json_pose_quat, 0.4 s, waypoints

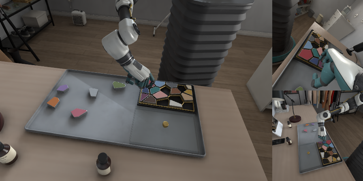R 334 -395 50, 0 -1 -100, 36 93 -1, 34, tips 16 13 109, 15 80 110, 6 44 71, -10 40 62, -21 40 55. Base. Camera 860 -500 544, -71 12 -70, 12 99 5
{"arm": {"position": [0.334, -0.395, 0.050], "rotation": [0.001, -0.185, -0.983, 0.003], "gripper": 0.034, "thumb": [0.016, 0.013, 0.109], "index": [0.015, 0.080, 0.110], "middle": [0.006, 0.044, 0.071], "ring": [-0.010, 0.040, 0.062], "little": [-0.021, 0.040, 0.055]}, "base": [0.000, 0.000, 0.000]}

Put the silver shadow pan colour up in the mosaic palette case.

{"arm": {"position": [0.332, -0.462, 0.055], "rotation": [0.000, -0.406, -0.914, 0.004], "gripper": 0.033, "thumb": [0.016, 0.014, 0.110], "index": [0.016, 0.081, 0.110], "middle": [0.006, 0.044, 0.074], "ring": [-0.010, 0.040, 0.065], "little": [-0.020, 0.038, 0.058]}}
